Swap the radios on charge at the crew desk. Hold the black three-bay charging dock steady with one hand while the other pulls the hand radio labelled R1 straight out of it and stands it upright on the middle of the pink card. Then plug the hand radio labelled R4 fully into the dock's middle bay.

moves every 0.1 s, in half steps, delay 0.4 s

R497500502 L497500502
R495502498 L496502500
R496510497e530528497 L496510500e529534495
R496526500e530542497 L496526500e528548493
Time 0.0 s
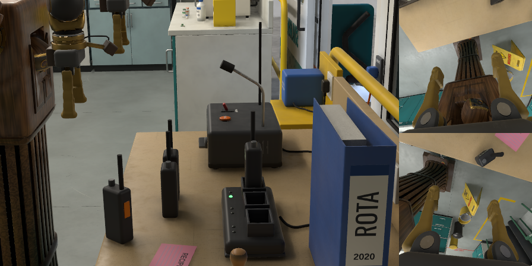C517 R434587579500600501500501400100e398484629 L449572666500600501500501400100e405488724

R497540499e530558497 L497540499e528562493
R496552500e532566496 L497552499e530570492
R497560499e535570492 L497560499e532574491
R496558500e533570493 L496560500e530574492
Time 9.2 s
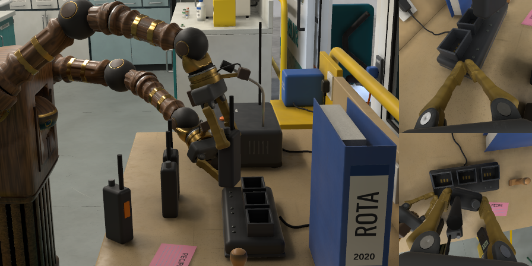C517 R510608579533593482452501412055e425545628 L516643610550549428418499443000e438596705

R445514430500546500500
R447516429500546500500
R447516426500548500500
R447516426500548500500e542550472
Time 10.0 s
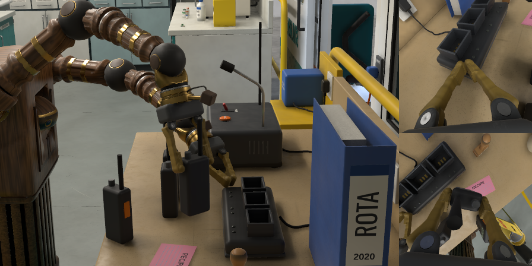C517 R492613554518593467412501452055e426546626 L516643610550549428418499443000e438596705

R469538458500528500500
R482540476
R492530491500506500500
R497516499
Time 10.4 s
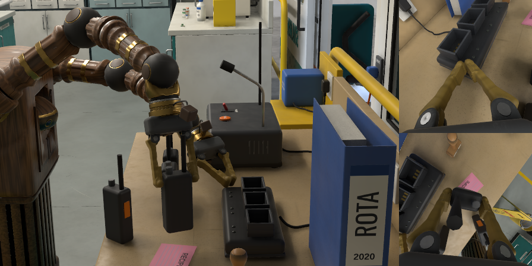C517 R484618543509593464403500476055e430551622 L516643610550549429418499443000e438596706

R498504501
hold
hold
hold
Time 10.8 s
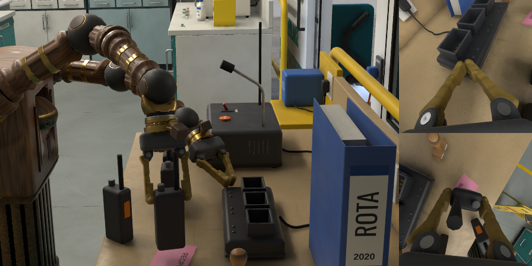C517 R483623541508593463402500480055e432553620 L516643610550549428418499443000e438596705

hold
R500498500
R502500499
hold
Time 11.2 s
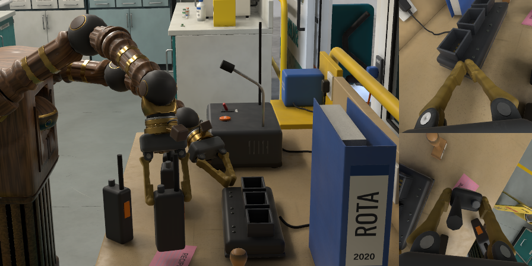C517 R483623541507593463402500480055e432553620 L516643610550549428418499443000e438596705

hold
hold
R498512501
R497524504
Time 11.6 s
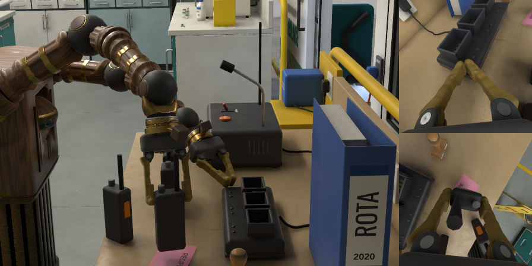C517 R483623541507593463402500480055e432554620 L516643610550549428418499443000e438596705

R497532504
R499530503
R498524501
R498518501
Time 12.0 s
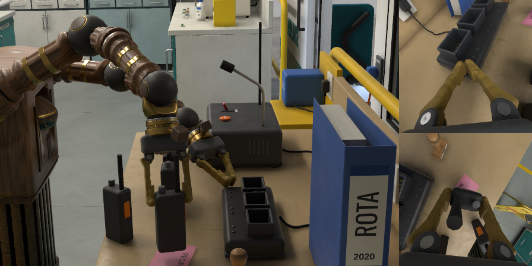C517 R483625541508593463402500480055e432554620 L516643610550549428418499443000e438596705

R498510501
R500506500502500499525
hold
hold
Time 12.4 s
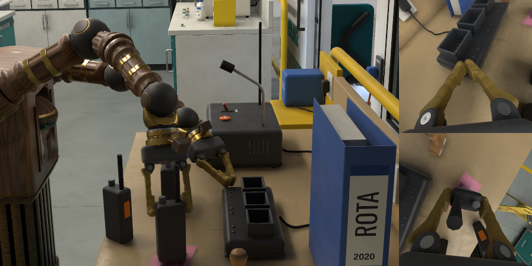C517 R483630541507593463402500480055e433556620 L516643610550549429418499443000e438596705

hold
R497500499
hold
hold
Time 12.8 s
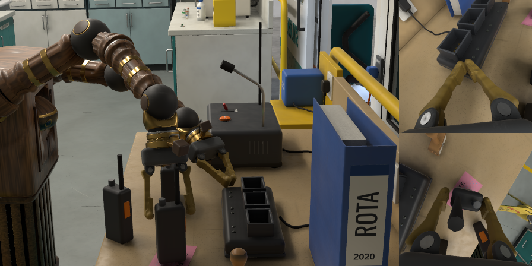C517 R484631541508593464402500480080e433556620 L516643610550549428418499443000e438596705

hold
R495484516
R491464537
R487442562
